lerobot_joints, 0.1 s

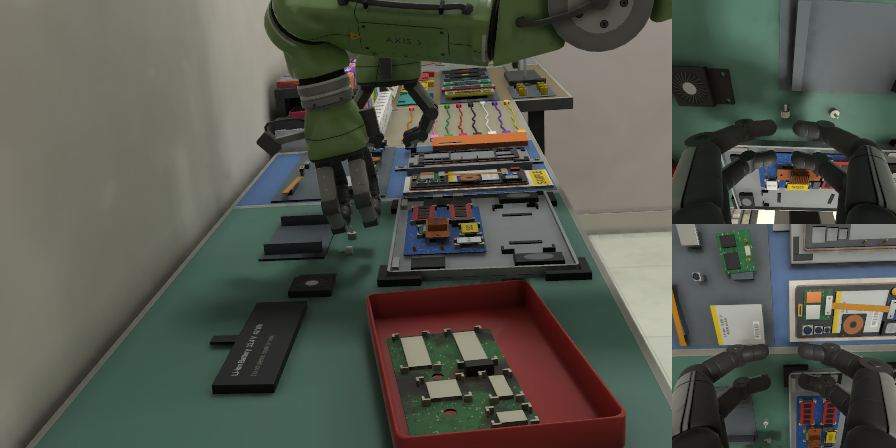R joints -7 -16 64 63 122 145 -51, 481 -153 74, 0 0 -100, -100 1 0, 28, tips 19 -22 131, 18 22 131, -18 22 131, -18 -22 130. L joints -11 3 58 37 130 137 -131, 512 109 34, -17 0 -99, 0 -100 0, 15, tips 18 16 130, 18 -15 130, -18 -15 130, -18 16 129. Torso joints 708. Base. Camera 419 1044 324, 12 -95 -29, -99 -10 -8
{"right_j1.pos": -6.5, "right_j2.pos": -15.9, "right_j3.pos": 64.4, "right_j4.pos": 63.0, "right_j5.pos": 121.9, "right_j6.pos": 145.2, "right_j7.pos": -50.6, "right_grip.pos": 22, "right_thumb_x.pos": 18.6, "right_thumb_y.pos": -22.2, "right_thumb_z.pos": 130.7, "right_index_x.pos": 18.4, "right_index_y.pos": 21.6, "right_index_z.pos": 130.5, "right_middle_x.pos": -18.4, "right_middle_y.pos": 22.4, "right_middle_z.pos": 130.6, "right_ring_x.pos": -18.4, "right_ring_y.pos": -22.4, "right_ring_z.pos": 130.5, "left_j1.pos": -10.6, "left_j2.pos": 2.6, "left_j3.pos": 58.4, "left_j4.pos": 37.0, "left_j5.pos": 130.1, "left_j6.pos": 136.8, "left_j7.pos": -130.5, "left_grip.pos": 12, "left_thumb_x.pos": 18.4, "left_thumb_y.pos": 15.6, "left_thumb_z.pos": 129.8, "left_index_x.pos": 18.4, "left_index_y.pos": -15.2, "left_index_z.pos": 129.7, "left_middle_x.pos": -18.4, "left_middle_y.pos": -15.0, "left_middle_z.pos": 129.8, "left_ring_x.pos": -18.4, "left_ring_y.pos": 15.8, "left_ring_z.pos": 129.3, "t1.pos": 708.4, "forward.pos": 0.0, "left.pos": 0.0, "turn_left.pos": 0.0}

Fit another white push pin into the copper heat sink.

{"right_j1.pos": -6.5, "right_j2.pos": -15.9, "right_j3.pos": 64.4, "right_j4.pos": 63.0, "right_j5.pos": 121.9, "right_j6.pos": 145.1, "right_j7.pos": -50.6, "right_grip.pos": 22, "right_thumb_x.pos": 18.5, "right_thumb_y.pos": -22.1, "right_thumb_z.pos": 130.7, "right_index_x.pos": 18.4, "right_index_y.pos": 21.9, "right_index_z.pos": 130.1, "right_middle_x.pos": -18.4, "right_middle_y.pos": 22.2, "right_middle_z.pos": 130.5, "right_ring_x.pos": -18.4, "right_ring_y.pos": -22.2, "right_ring_z.pos": 130.4, "left_j1.pos": -11.5, "left_j2.pos": -6.0, "left_j3.pos": 60.3, "left_j4.pos": 48.3, "left_j5.pos": 133.0, "left_j6.pos": 130.5, "left_j7.pos": -125.6, "left_grip.pos": 14, "left_thumb_x.pos": 18.4, "left_thumb_y.pos": 16.4, "left_thumb_z.pos": 130.6, "left_index_x.pos": 18.4, "left_index_y.pos": -17.0, "left_index_z.pos": 130.4, "left_middle_x.pos": -18.4, "left_middle_y.pos": -16.9, "left_middle_z.pos": 130.6, "left_ring_x.pos": -18.4, "left_ring_y.pos": 16.8, "left_ring_z.pos": 130.1, "t1.pos": 708.4, "forward.pos": 0.1, "left.pos": -0.1, "turn_left.pos": 0.0}
